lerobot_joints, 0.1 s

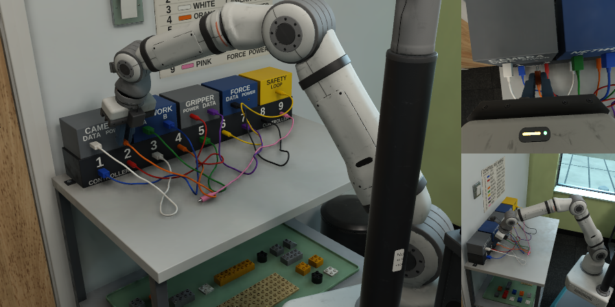R joints -41 28 83 -12 45 26, 589 418 114, 41 16 -90, 37 -93 0, 11. Torso joints 287. Camera -541 491 574, 87 -26 -42, -29 -96 -2
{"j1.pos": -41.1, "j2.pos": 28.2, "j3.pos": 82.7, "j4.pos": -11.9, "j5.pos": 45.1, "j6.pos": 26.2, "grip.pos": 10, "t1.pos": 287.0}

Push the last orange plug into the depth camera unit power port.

{"j1.pos": -41.1, "j2.pos": 28.3, "j3.pos": 82.6, "j4.pos": -11.8, "j5.pos": 45.1, "j6.pos": 26.2, "grip.pos": 0, "t1.pos": 286.9}
